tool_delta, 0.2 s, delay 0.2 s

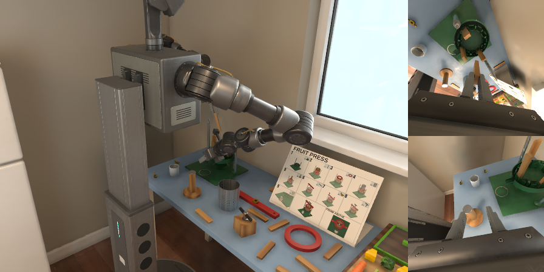R 15 695 1339, -48 67 57, 77 2 64, 46. L 68 570 1639, 26 92 -29, 95 -29 -8, 11. Base. Camera 1667, 0 40 92, 100 -1 0

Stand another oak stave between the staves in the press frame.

R400426477497471502500 L542547537516524442489
